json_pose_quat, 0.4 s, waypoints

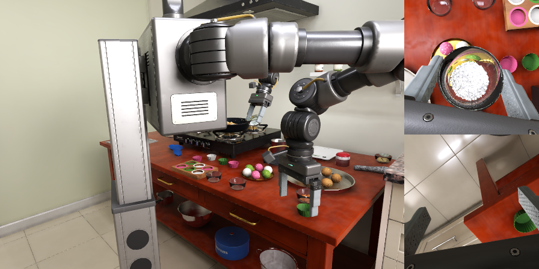R 301 -250 116, 0 0 -100, 0 100 0, 110. L 456 240 260, -44 -9 -90, -10 99 -5, 70. Base. Camera -141 -766 451, 32 92 -21, 94 -33 -4
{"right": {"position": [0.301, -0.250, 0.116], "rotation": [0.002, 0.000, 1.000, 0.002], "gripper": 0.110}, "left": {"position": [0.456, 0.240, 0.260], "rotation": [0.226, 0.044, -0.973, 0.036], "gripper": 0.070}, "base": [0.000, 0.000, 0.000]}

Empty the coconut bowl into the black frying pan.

{"left": {"position": [0.490, 0.332, 0.276], "rotation": [0.173, 0.087, -0.979, 0.059], "gripper": 0.064}}
